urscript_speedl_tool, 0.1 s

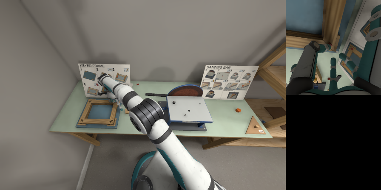R -218 681 466, 9 99 10, 70 -13 71, 35, tips 0 -25 146, 113 -36 129, 15 21 146, -15 21 146, -113 -37 129. Base. Camera 735, 0 80 60, 100 0 0

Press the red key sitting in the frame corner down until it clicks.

speedl(in_tool([-0.004, -0.009, 0.032, 0.00, 0.00, 0.00]), a=5)
rq_move(197)
set_thumb([0.000, 0.000, 0.000])
set_index([0.000, 0.000, 0.000])
set_middle([0.000, 0.000, 0.000])
set_ring([0.000, 0.000, 0.000])
set_little([0.000, 0.000, 0.000])
set_base([0.000, 0.000, 0.00])
